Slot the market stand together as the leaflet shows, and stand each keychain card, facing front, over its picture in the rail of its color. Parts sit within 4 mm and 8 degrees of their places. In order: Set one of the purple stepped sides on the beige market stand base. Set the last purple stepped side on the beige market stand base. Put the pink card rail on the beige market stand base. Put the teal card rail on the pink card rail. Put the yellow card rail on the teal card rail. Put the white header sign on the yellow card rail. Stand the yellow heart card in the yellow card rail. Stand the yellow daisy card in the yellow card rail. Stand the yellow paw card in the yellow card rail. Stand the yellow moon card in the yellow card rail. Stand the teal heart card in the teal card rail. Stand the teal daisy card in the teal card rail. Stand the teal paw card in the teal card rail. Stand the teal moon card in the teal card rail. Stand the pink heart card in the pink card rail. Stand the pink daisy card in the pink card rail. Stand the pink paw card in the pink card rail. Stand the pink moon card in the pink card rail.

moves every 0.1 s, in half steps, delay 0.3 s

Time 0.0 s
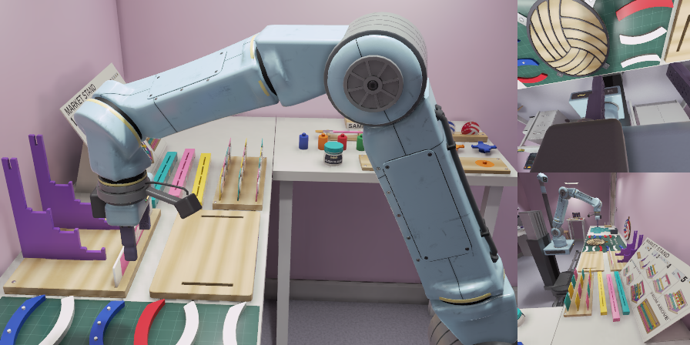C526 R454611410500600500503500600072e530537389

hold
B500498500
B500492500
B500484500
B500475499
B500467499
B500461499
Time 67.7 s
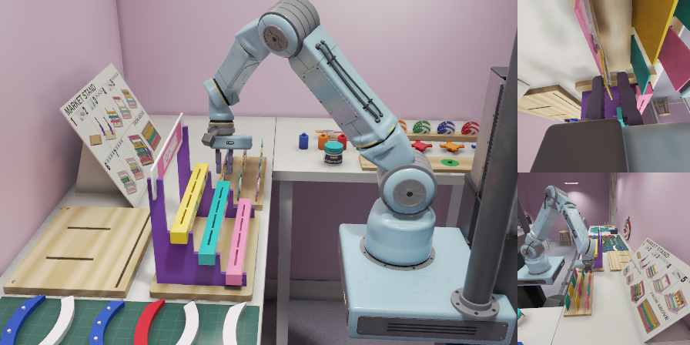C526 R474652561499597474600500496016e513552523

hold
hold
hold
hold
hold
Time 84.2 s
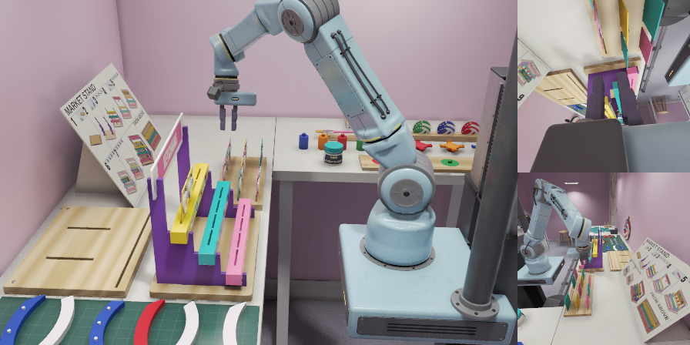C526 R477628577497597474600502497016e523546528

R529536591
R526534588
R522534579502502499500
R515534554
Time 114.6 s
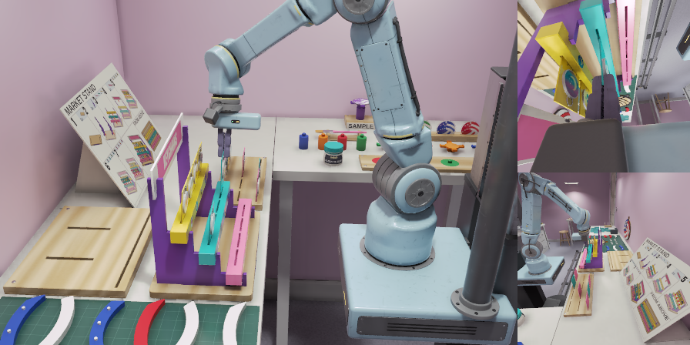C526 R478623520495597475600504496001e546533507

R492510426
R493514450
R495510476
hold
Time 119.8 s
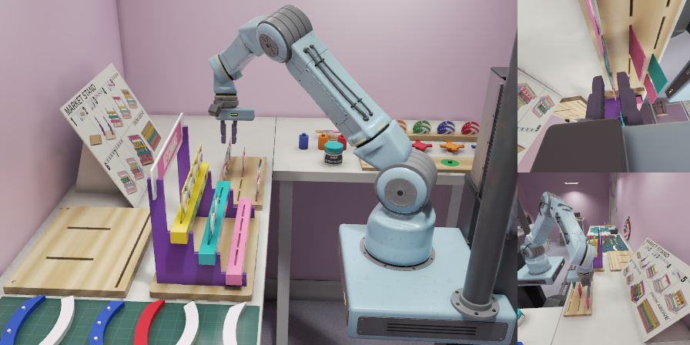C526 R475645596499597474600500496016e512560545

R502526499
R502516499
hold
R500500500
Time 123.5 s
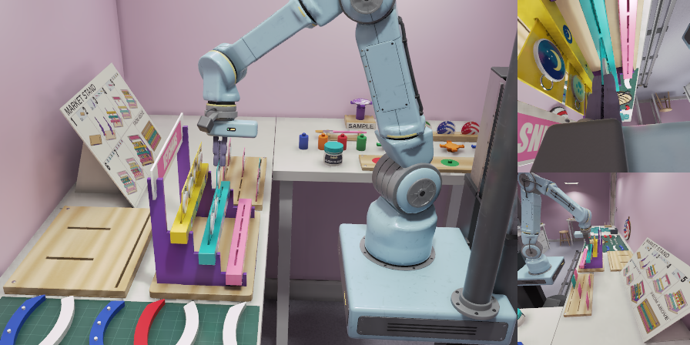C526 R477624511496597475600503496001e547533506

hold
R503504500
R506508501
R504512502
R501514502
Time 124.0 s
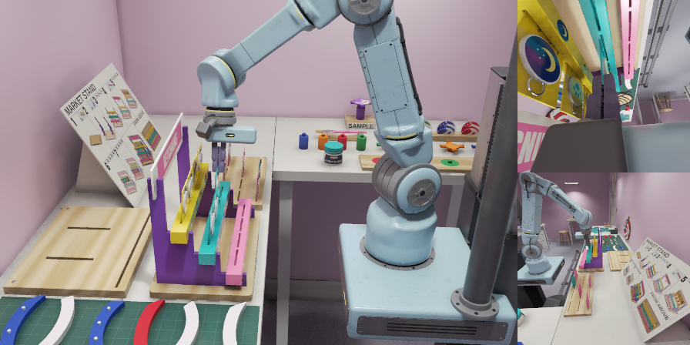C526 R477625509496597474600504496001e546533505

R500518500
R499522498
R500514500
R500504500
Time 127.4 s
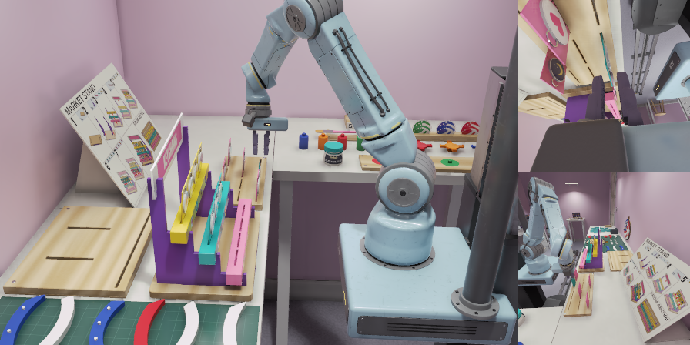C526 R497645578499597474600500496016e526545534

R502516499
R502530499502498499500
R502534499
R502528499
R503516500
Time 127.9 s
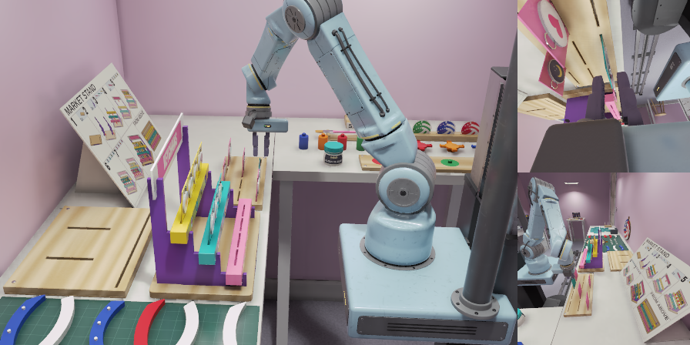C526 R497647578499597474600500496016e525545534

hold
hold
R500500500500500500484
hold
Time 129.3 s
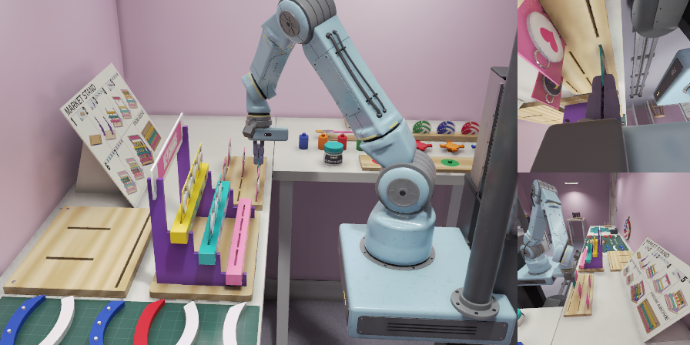C526 R497652578500597475600499496001e522548535

R494416489
R488426477
R472448456500500503500
R459468436
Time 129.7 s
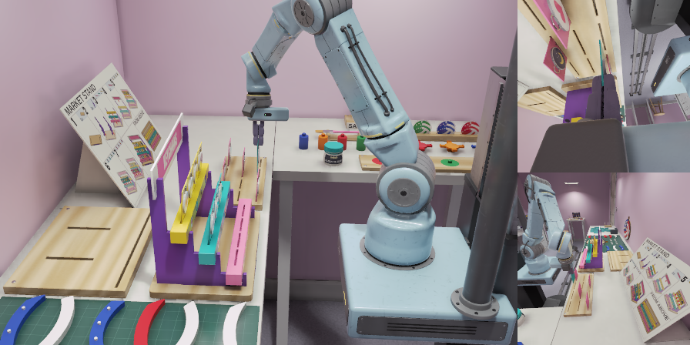C526 R497636577499597475600500496001e530542531

R451480422500500503500
R451484419500500503500
R455488417498500504500
R458490411
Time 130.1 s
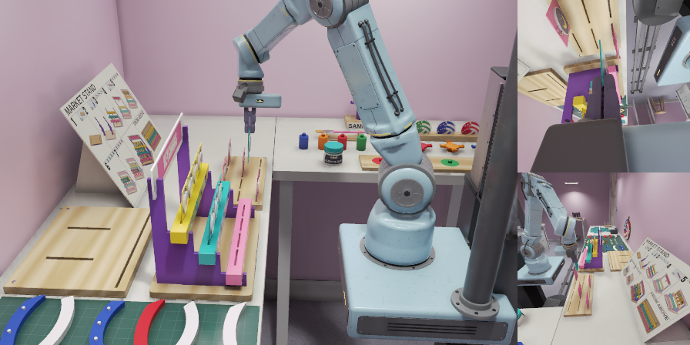C526 R490626566498597475600501496001e536538524

R468494409500500503500
R478496408
R484502409
R487506417
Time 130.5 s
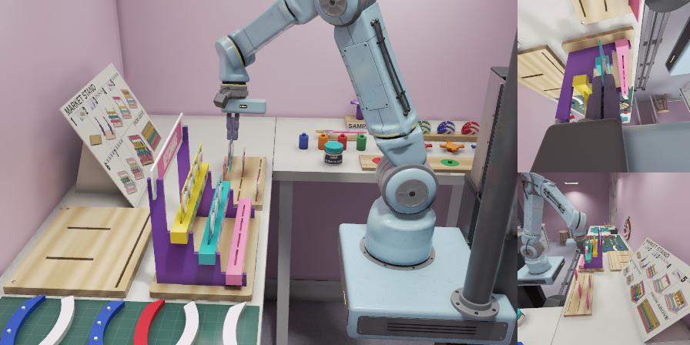C526 R481623547496597475600503496001e539536517

R491510439
R491512459
R494508479
hold
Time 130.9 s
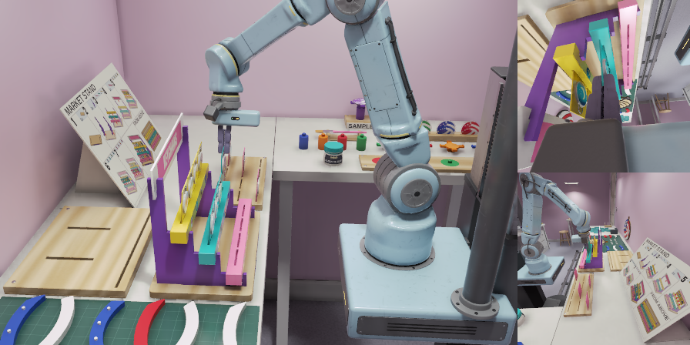C526 R478624529495597475600504496001e543534511

hold
hold
R504502502
R508504501
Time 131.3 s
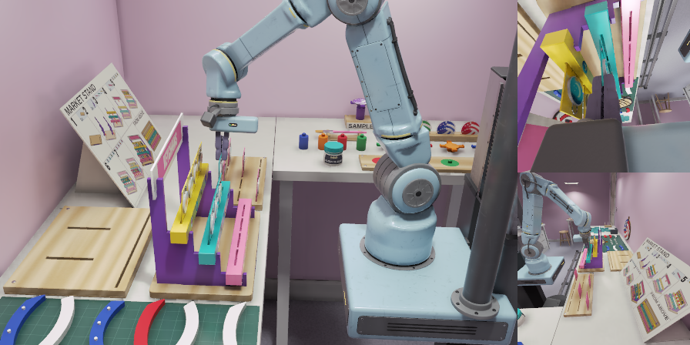C526 R477625525495597475600504496001e543534509

R506506501
R500506500
R499510498
R500512500
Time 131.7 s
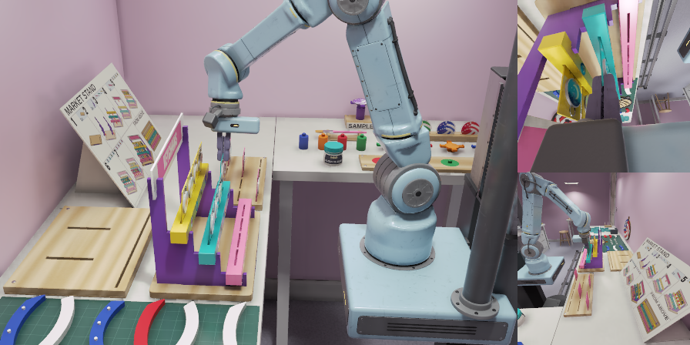C526 R478626525495597475600504496001e544534509

R500516500
R498520501
R500516500
hold
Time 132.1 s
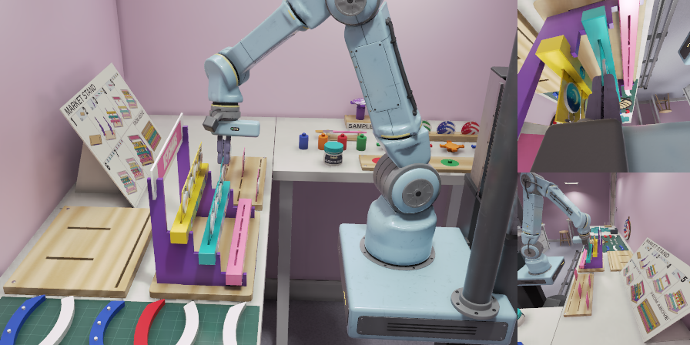C526 R478628525495597475600504496001e543534509

hold
hold
R500500500502500499510
hold
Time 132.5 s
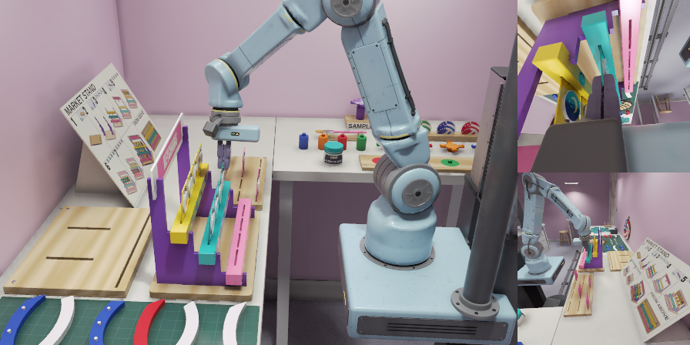C526 R478631525495597475600504496001e541535509

hold
hold
hold
hold
R497484512
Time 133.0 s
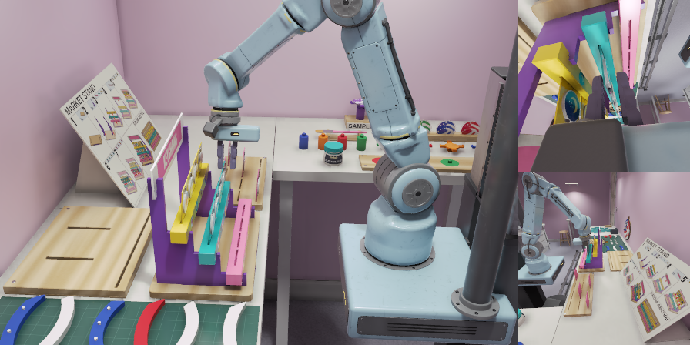C526 R478631525496597475600503496016e541535509

R495468529
R500472560
R508488587
R512506602499500498500
R514520602e457520533
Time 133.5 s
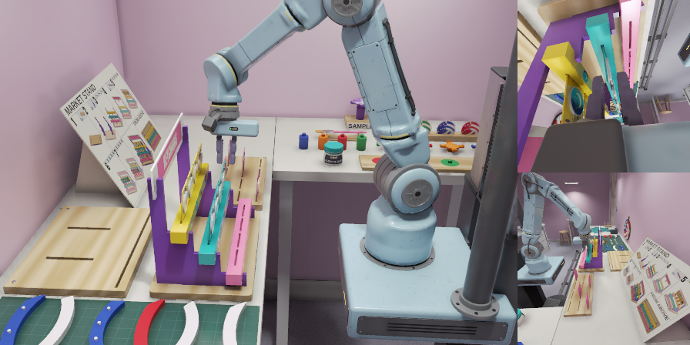C526 R477627528496597475600503496016e542534510

R513528600499500498500
R514530602
R516530601500500497500
R516530601
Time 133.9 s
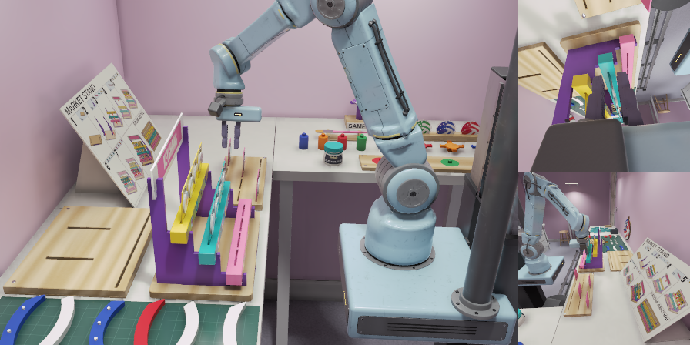C526 R480628548496597475600503496016e536537516

R514530602
R516530601
R514530595500500497500
R512530586
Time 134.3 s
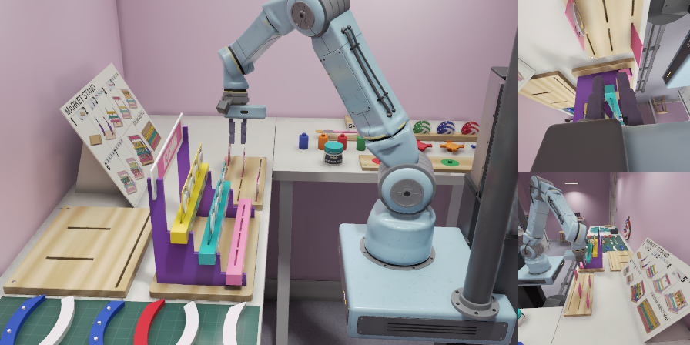C526 R483634570498597474600501496016e526543527

R507534562
R504532532
R501520512
hold
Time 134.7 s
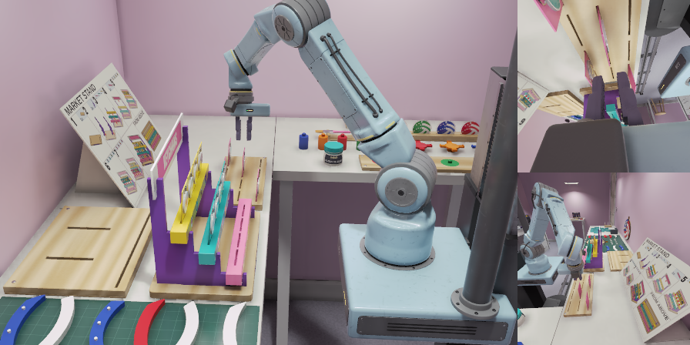C526 R486641591500597474600500496016e520552541

hold
hold
R500516497
R502530496
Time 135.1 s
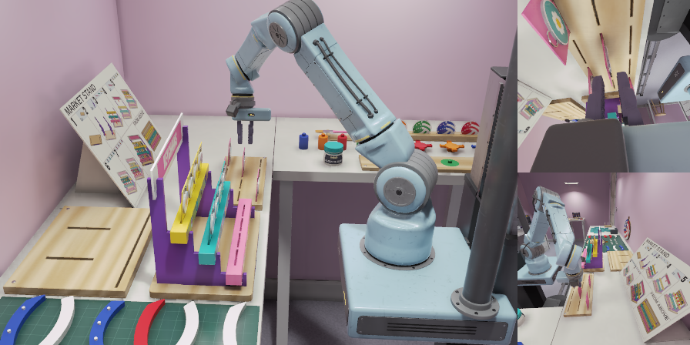C526 R486645595499597474600500496016e518555545

R502534499
R503526500
R502516499
hold
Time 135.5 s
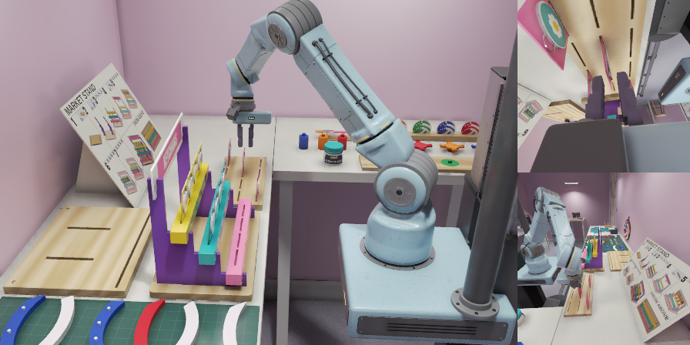C526 R486648595499597474600500496016e517556545

hold
R500500500500500500484
hold
hold
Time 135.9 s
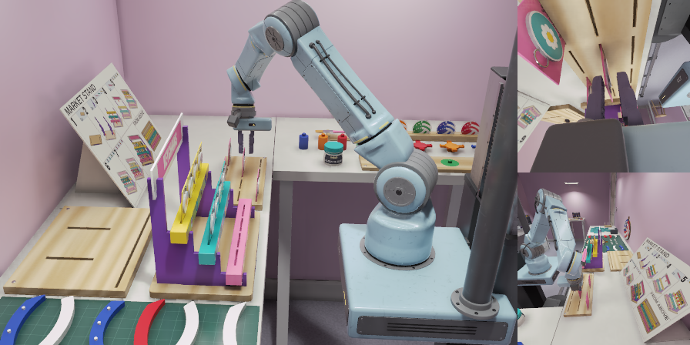C526 R487652595499597474600500496016e516557546

hold
hold
hold
hold
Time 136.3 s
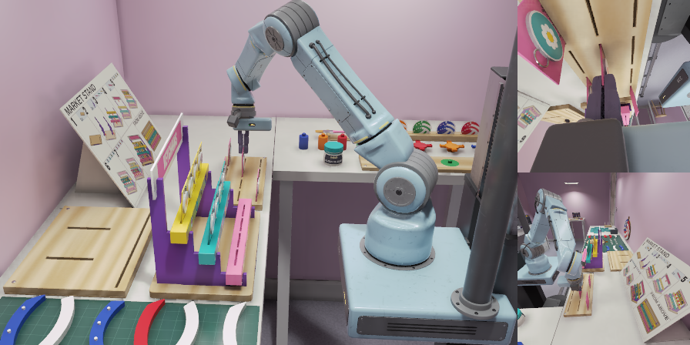C526 R487652595499597474600500496001e516557546

hold
R500476500
R500452500
R500426500
R500414497
R504416485
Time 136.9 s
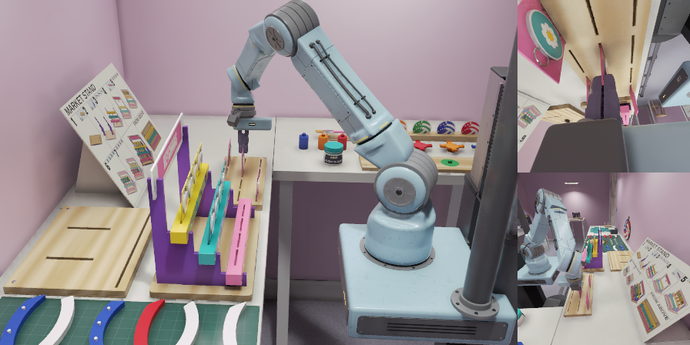C526 R487651595499597474600500496001e516557546

R505430466
R507458440500500503500
R512482416
R514494402500500503500
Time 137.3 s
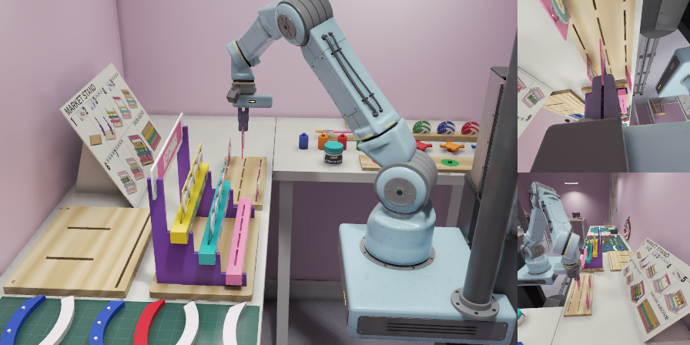C526 R487633593499597475600500496001e523550541

R513500398
R514500399500500503500
R513500398
R510502397500500503500
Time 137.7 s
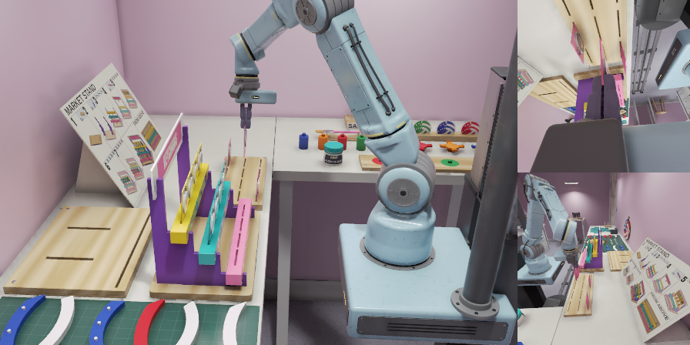C526 R489628577497597475600502496001e532541530

R506504398
R502504400
R498506398
R496508398
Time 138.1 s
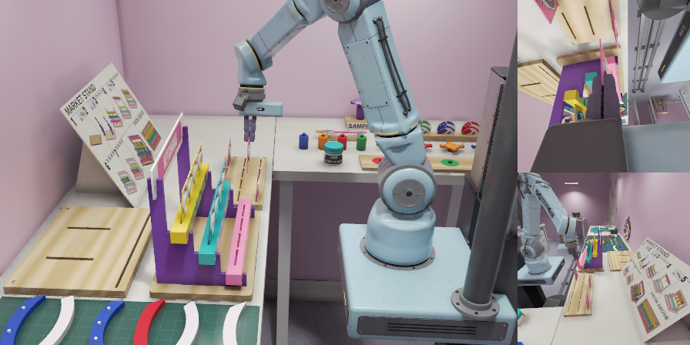C526 R492628555495597475600504496001e543534519

R494510396
R494510399
R492510400
R491510399
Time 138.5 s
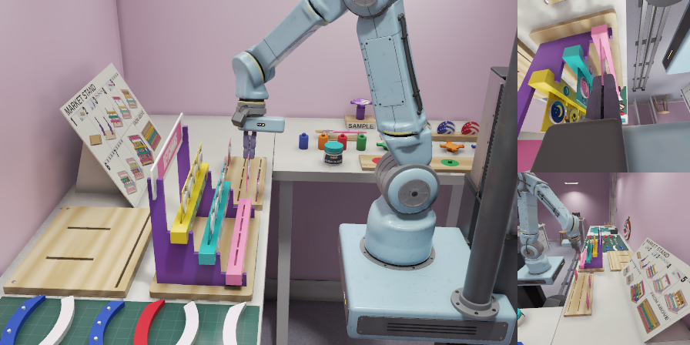C526 R492629532495597475600504496001e552531513

R492510400
R493510398
R494510399
R492512403
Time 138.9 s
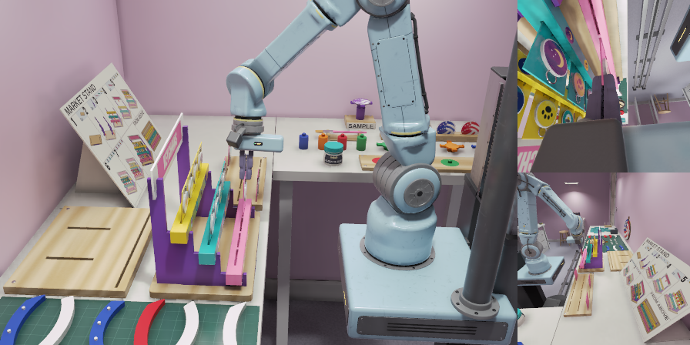C526 R490632510495597475600504496001e555530509

R491512412
R492514433e486506468
R493514458
R496510478
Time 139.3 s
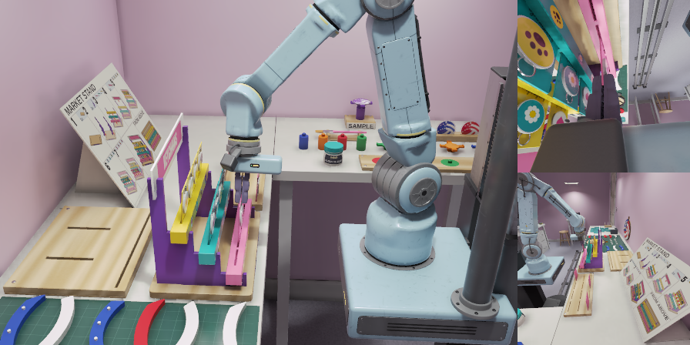C526 R489634488495597475600504496001e554531503

R498502494
hold
hold
R502500499
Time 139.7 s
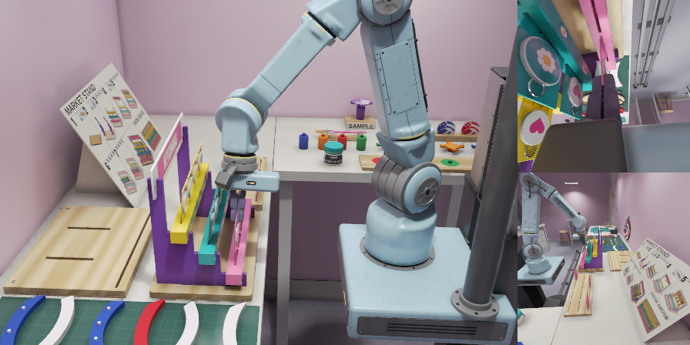C526 R488637478495597475600504496001e551532498

R504502499498498501500
R504504499
R500508500
R498516501
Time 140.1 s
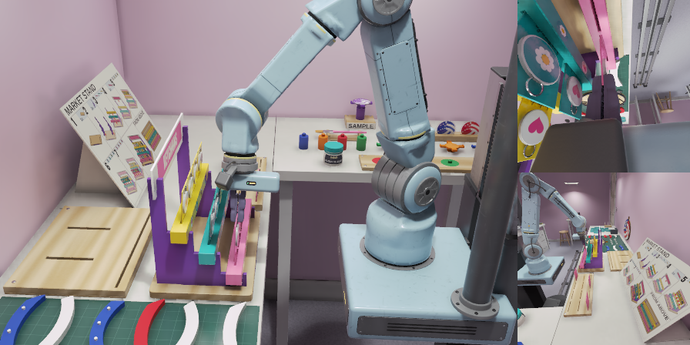C526 R488637478495596474600504496001e551532498

R498520501
R500514500
hold
hold
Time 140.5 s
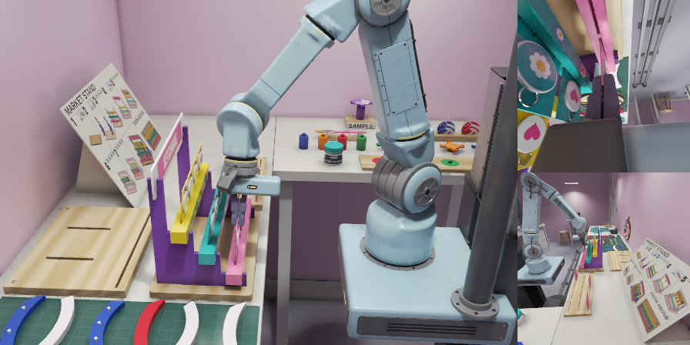C526 R488639478494596474600505497001e550533498

hold
R500500500500500500510
hold
hold
hold
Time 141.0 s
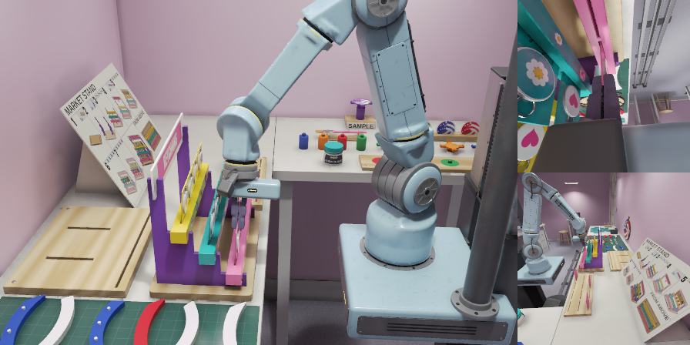C526 R488640478494596474600505497001e548533497

hold
hold
R497484512
R495472529
R499476558
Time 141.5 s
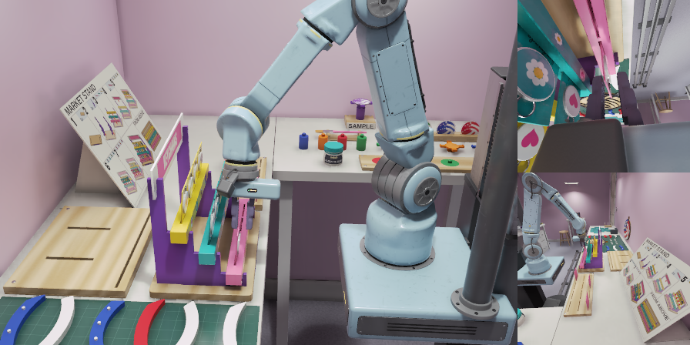C526 R488641478494596474600505497016e548533497

R503490583
R504496598
R506496601
R506498601
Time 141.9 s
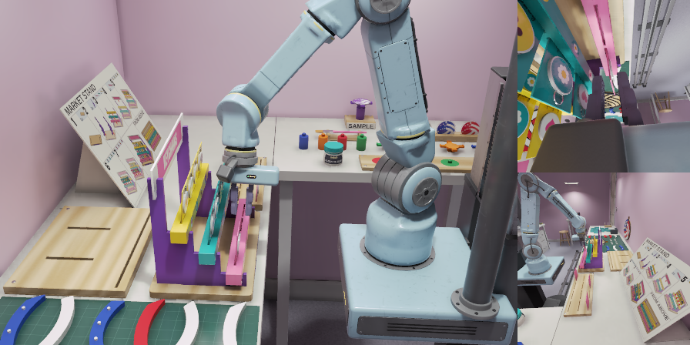C526 R488636487494596474600505497016e551532500

R506498601
R504498602
R506496601
R503498603
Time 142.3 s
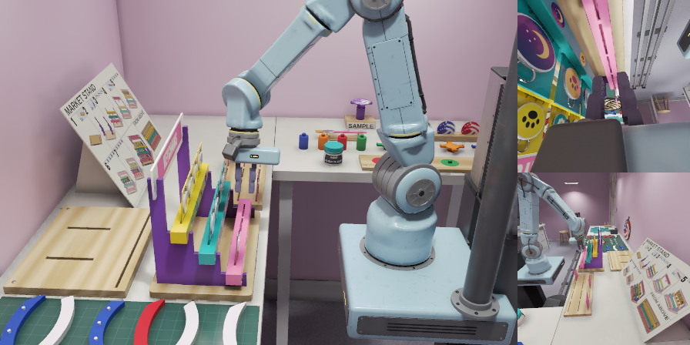C526 R489635509494596473600505497016e551532507

R500500603
R494502602
R492504602502500499500
R486506601
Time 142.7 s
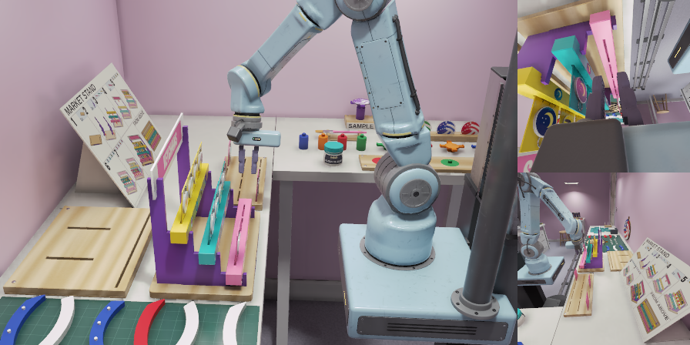C526 R490635531495596473600505497016e547533512

R482508599500502497500
R480510600
R479510601
R480508600502500499500
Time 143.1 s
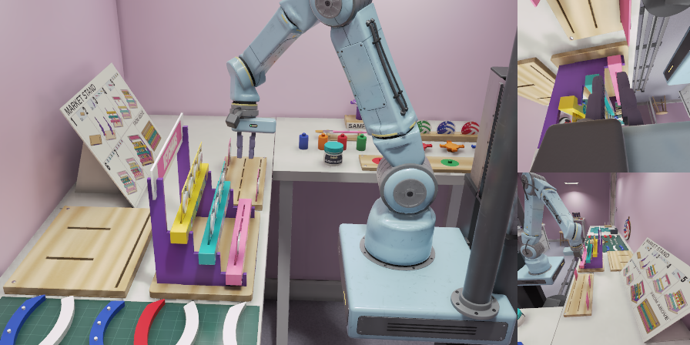C526 R487636553496596474600504497016e538537519

R480510600
R479510598500500497500
R479510601
R480510600
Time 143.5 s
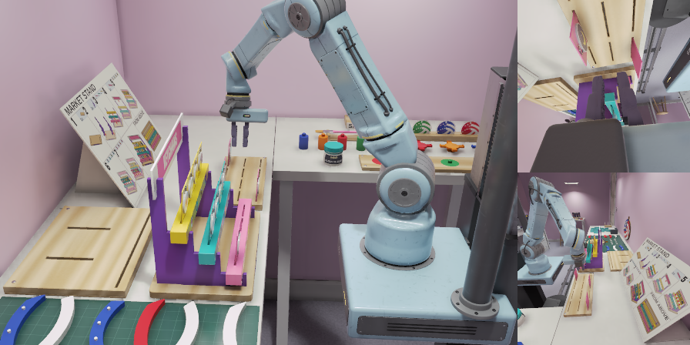C526 R483638575497597474600502496016e526544530

R480510600502500499500
R481510594
R484514585
R491520557
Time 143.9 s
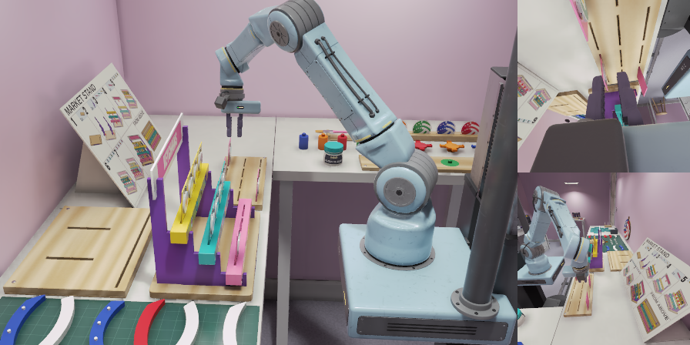C526 R478640596498596474600501496016e518555544

R496526528
R498520511
hold
hold
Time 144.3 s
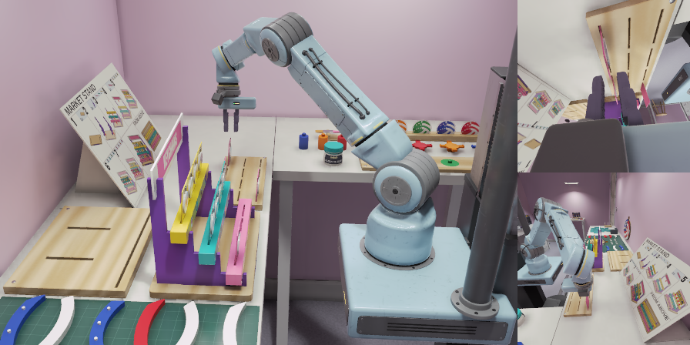C526 R475644612499597474600500496016e514566557

hold
R500514497
R502530496502500499500
R503534498
R503528500
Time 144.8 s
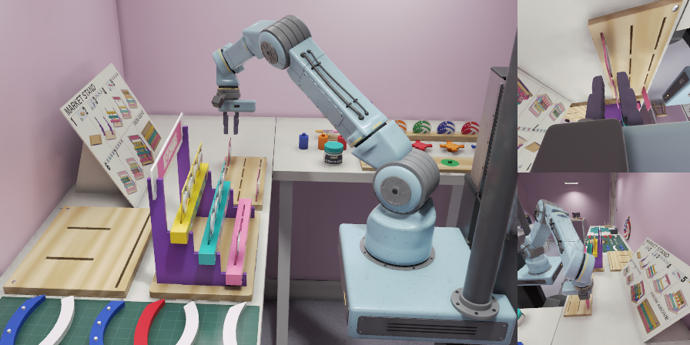C526 R475645613499597474600500496016e513568559

R503516500
hold
hold
R500500500500500500484
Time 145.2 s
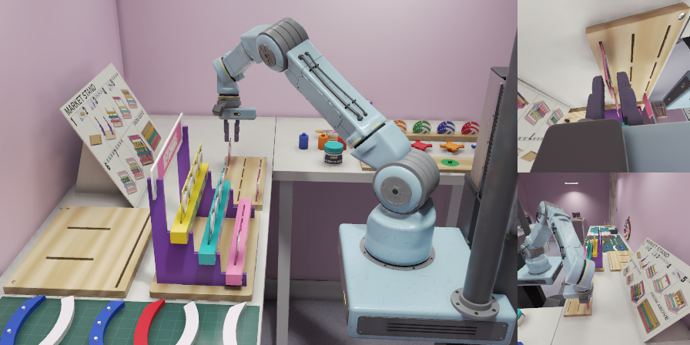C526 R476652612499597475600500496016e512569559

hold
hold
hold
hold
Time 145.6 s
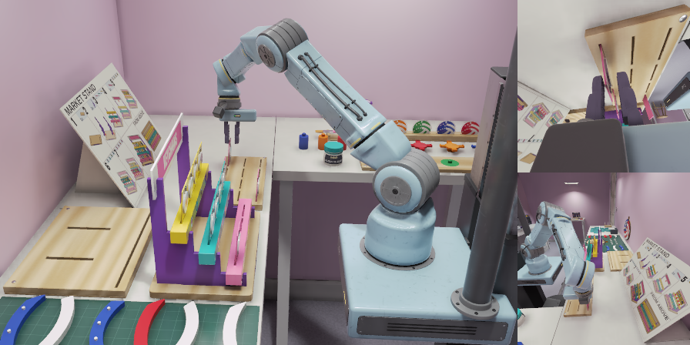C526 R476652612499597475600500496015e512569559

hold
hold
hold
R500476500
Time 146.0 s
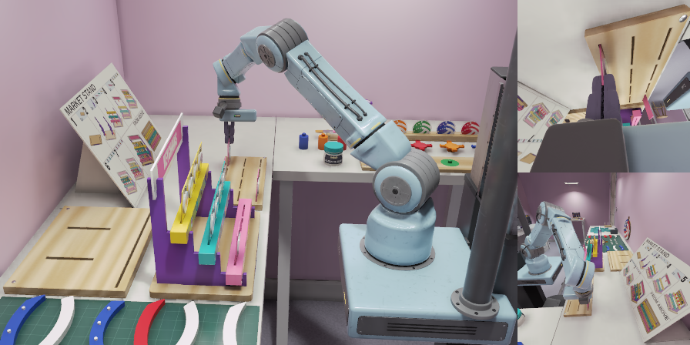C526 R476652612499597475600500496001e512569559

R500450500
R500424500
R500412497
R504414482
R511432462
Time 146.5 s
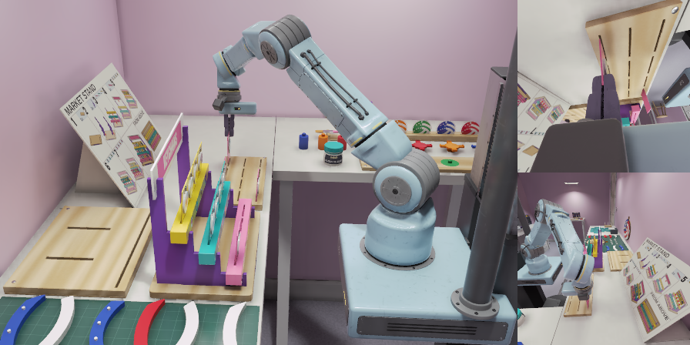C526 R476645612499597475600500496001e513567558

R516462435498500501500e519450443
R523484415
R526496402
R527500400500500500500
